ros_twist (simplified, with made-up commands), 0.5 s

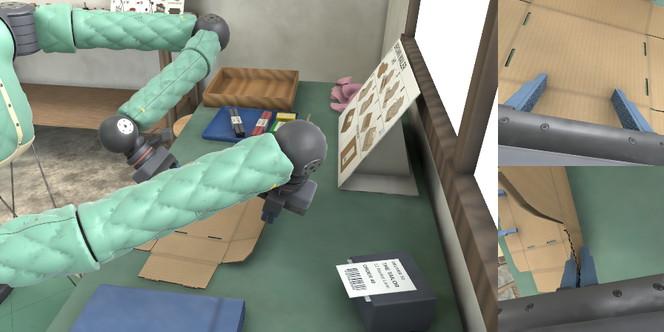R 899 -152 107, -29 32 -90, 95 -3 -31, 2. L 662 -9 18, 71 0 -70, 0 -100 0, 97. Base. Camera 1055 -877 650, -22 83 -51, 97 25 -1

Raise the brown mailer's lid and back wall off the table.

right_twist: {linear: {x: -0.100, y: -0.006, z: 0.086}, angular: {x: 0.00, y: -0.40, z: 0.04}}
right_gripper: {position: 0.000}
left_twist: {linear: {x: -0.001, y: 0.000, z: 0.001}, angular: {x: 0.00, y: 0.00, z: 0.00}}
left_gripper: {position: 0.097}
cmd_vel: {linear: {x: 0.000, y: 0.000}, angular: {z: 0.000}}
